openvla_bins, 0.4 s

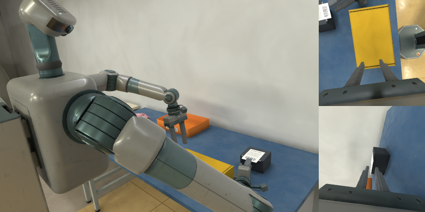R 432 279 1179, 45 -28 85, 9 96 27, 23. L 110 199 1271, 20 96 21, -72 29 -63, 57. Base. Camera 751, -11 -95 -31

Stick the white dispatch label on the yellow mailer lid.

136 122 142 128 128 128 45 128 128 128 128 128 128 114 128 128 128
